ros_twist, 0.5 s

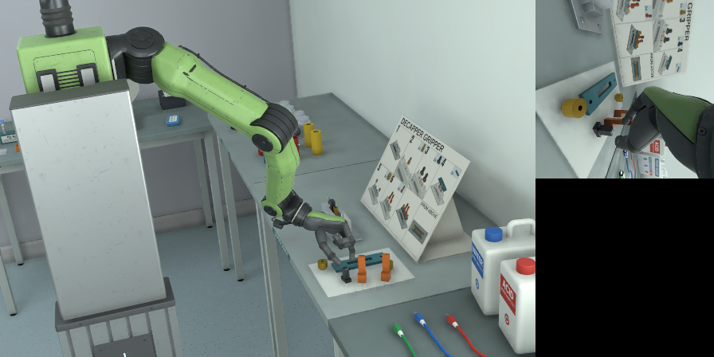R -72 -568 64, -71 -14 -69, 15 -99 5, 12, tips 15 28 124, 15 66 125, 6 43 74, -10 40 66. Base. Camera -1592 -65 979, 90 -19 -39, -25 -96 -10

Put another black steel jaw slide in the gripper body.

twist: {linear: {x: -0.004, y: 0.001, z: -0.004}, angular: {x: 0.00, y: 0.00, z: 0.00}}
gripper: {position: 0.012}
thumb: {thumb_x: 0.000, thumb_y: 0.000, thumb_z: 0.000}
index: {index_x: 0.000, index_y: 0.000, index_z: 0.000}
middle: {middle_x: 0.000, middle_y: 0.000, middle_z: 0.000}
ring: {ring_x: 0.000, ring_y: 0.000, ring_z: 0.000}
cmd_vel: {linear: {x: 0.000, y: 0.000}, angular: {z: 0.000}}
